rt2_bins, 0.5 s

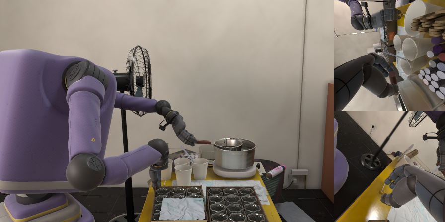R 342 -303 40, 1 1 -100, 64 77 1, 24, tips 17 21 106, 26 61 107, 7 61 107. L 583 -247 151, 58 -55 -60, 70 71 3, 30, tips 17 -18 105, 26 -63 106, 7 -63 106. Camera -268 -1142 535, 61 76 -20, 77 -63 -4

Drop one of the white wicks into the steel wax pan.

0 128 128 121 128 128 128 180 128 128 128 128 128 128 128 128 128 130 126 125 128 128 128 197 128 123 127 128 133 127 128 132 128
